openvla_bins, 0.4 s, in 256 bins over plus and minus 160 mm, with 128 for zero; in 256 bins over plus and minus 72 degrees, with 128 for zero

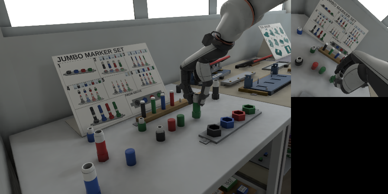R 174 7 675, 10 94 32, -57 -21 79, 15, tips 22 47 176, 34 82 177, 9 84 178, -14 58 82, -31 58 74. Base. Camera 1167, -10 -94 -32

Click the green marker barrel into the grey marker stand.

158 80 116 128 126 127 0 129 131 126 127 127 128 128 127 128 128 129 128 128 128 128 128 128 128
